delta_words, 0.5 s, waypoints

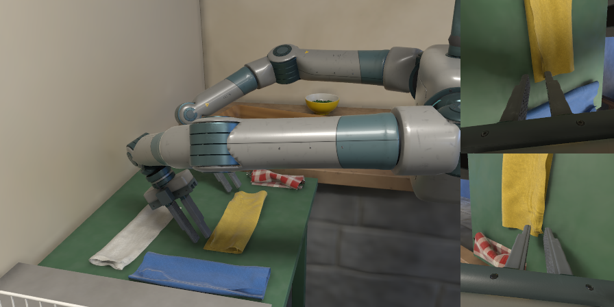R -19 661 1294, 48 86 -14, -83 50 24, 24. L -103 661 1024, 48 86 -14, 83 -50 -24, 28. Base. Camera 694, -2 39 92, 100 4 0

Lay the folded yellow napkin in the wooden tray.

R right 1 up 26 away 3 tipaway 2 ccw 3 tipleft 11 open 16 L up 26 near 6 tipaway 4 cw 3 tipleft 11 open 12 B500500500
